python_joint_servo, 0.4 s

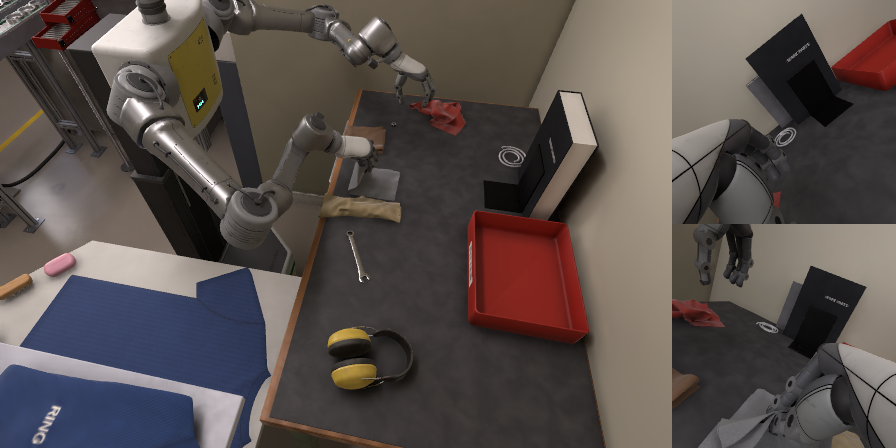R joints 61 45 -84 122 9 -69 106, 606 -11 1002, 21 28 -94, 97 9 24, 0, tips 17 44 135, 27 54 136, 6 55 136, -11 51 132. L joints 55 50 -49 111 37 -77 59, 724 192 1100, 14 -1 -99, -99 9 -14, 55, tips 13 -16 134, 25 -86 136, 7 -87 135, -11 -87 131. Torso joints 808. Base. Camera 689 -902 1820, -12 61 -78, 98 19 -1
right.servo_j([1.063, 0.778, -1.473, 2.129, 0.152, -1.199, 1.849])
right.gripper.move(0.000)
right.move_thumb(0.017, 0.044, 0.135)
right.move_index(0.027, 0.054, 0.136)
right.move_middle(0.006, 0.055, 0.136)
right.move_ring(-0.011, 0.051, 0.132)
left.servo_j([0.954, 0.879, -0.856, 1.930, 0.639, -1.345, 1.035])
left.gripper.move(0.055)
left.move_thumb(0.013, -0.016, 0.134)
left.move_index(0.025, -0.086, 0.136)
left.move_middle(0.007, -0.087, 0.135)
left.move_ring(-0.011, -0.087, 0.131)
torso.move(0.808)
base.move(0.000, 0.000, 0.000)

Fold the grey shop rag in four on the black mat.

right.servo_j([1.159, 0.777, -1.460, 2.004, 0.485, -1.067, 1.763])
right.move_thumb(0.021, 0.073, 0.123)
right.move_index(0.020, 0.037, 0.128)
right.move_middle(0.006, 0.046, 0.132)
left.move_middle(0.006, -0.087, 0.136)
left.move_ring(-0.011, -0.086, 0.131)
